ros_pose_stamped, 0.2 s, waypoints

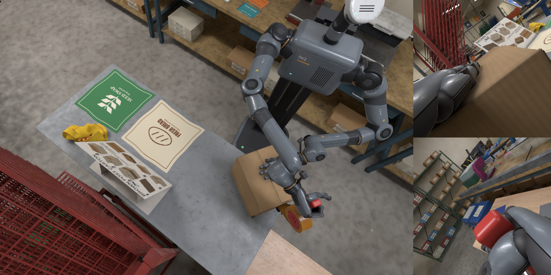R 686 236 418, -34 92 -18, 93 29 -24, 12, tips 17 5 123, 24 34 75, 6 34 76, -12 30 75. L 518 52 155, 31 -29 -91, -66 62 -42, 27, tips 52 -105 74, 33 -143 96, 6 -153 101, -22 -145 97. Base. Camera 1022 -149 1299, -40 -13 -91, -45 89 7
right_pose: {position: {x: 0.6860, y: 0.2357, z: 0.4177}, orientation: {x: -0.515, y: -0.571, z: -0.299, w: 0.565}}
right_gripper: {position: 0.0124}
right_thumb: {thumb_x: 0.0173, thumb_y: 0.0048, thumb_z: 0.1226}
right_index: {index_x: 0.0236, index_y: 0.0337, index_z: 0.0750}
right_middle: {middle_x: 0.0056, middle_y: 0.0338, middle_z: 0.0760}
right_ring: {ring_x: -0.0120, ring_y: 0.0304, ring_z: 0.0747}
left_pose: {position: {x: 0.5185, y: 0.0516, z: 0.1551}, orientation: {x: -0.387, y: 0.897, z: -0.196, w: 0.086}}
left_gripper: {position: 0.0267}
left_thumb: {thumb_x: 0.0525, thumb_y: -0.1048, thumb_z: 0.0739}
left_index: {index_x: 0.0334, index_y: -0.1431, index_z: 0.0961}
left_middle: {middle_x: 0.0056, middle_y: -0.1529, middle_z: 0.1006}
left_ring: {ring_x: -0.0219, ring_y: -0.1445, ring_z: 0.0965}
base: {forward: 0.0000, left: 0.0000, turn_left: 0.000}

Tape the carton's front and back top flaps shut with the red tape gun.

right_pose: {position: {x: 0.6710, y: 0.2138, z: 0.4395}, orientation: {x: -0.518, y: -0.569, z: -0.302, w: 0.563}}
right_gripper: {position: 0.0114}
right_thumb: {thumb_x: 0.0187, thumb_y: 0.0064, thumb_z: 0.1229}
right_index: {index_x: 0.0236, index_y: 0.0344, index_z: 0.0719}
right_middle: {middle_x: 0.0056, middle_y: 0.0338, middle_z: 0.0720}
right_ring: {ring_x: -0.0117, ring_y: 0.0287, ring_z: 0.0694}
left_pose: {position: {x: 0.5183, y: 0.0526, z: 0.1488}, orientation: {x: -0.392, y: 0.898, z: -0.183, w: 0.080}}
left_gripper: {position: 0.0232}
left_thumb: {thumb_x: 0.0515, thumb_y: -0.1048, thumb_z: 0.0738}
left_index: {index_x: 0.0323, index_y: -0.1398, index_z: 0.0992}
left_middle: {middle_x: 0.0056, middle_y: -0.1495, middle_z: 0.1047}
left_ring: {ring_x: -0.0219, ring_y: -0.1425, ring_z: 0.0985}
base: {forward: 0.0002, left: 0.0000, turn_left: -0.001}
